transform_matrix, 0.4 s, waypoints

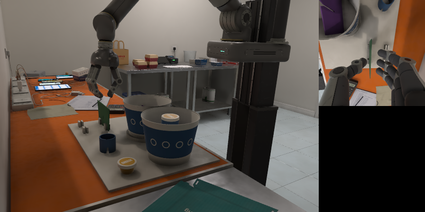R 678 52 164, 7 10 -99, 97 21 9, 27, tips 0 -26 176, 30 24 178, 0 24 178, -30 24 178. Base. Camera 759 1104 398, -28 -92 -27, -96 29 3
matrix: -0.213 0.975 0.070 0.678 0.973 0.206 0.103 0.052 0.086 0.090 -0.992 0.164; gripper: 0.027; thumb: 0.000 -0.026 0.176; index: 0.030 0.024 0.178; middle: 0.000 0.024 0.178; ring: -0.030 0.024 0.178
base: 0.000 0.000 0.000

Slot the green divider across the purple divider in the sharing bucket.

matrix: -0.213 0.975 0.070 0.679 0.973 0.205 0.102 0.052 0.086 0.090 -0.992 0.121; gripper: 0.017; thumb: 0.000 -0.020 0.175; index: 0.030 0.020 0.178; middle: 0.000 0.019 0.178; ring: -0.030 0.020 0.178
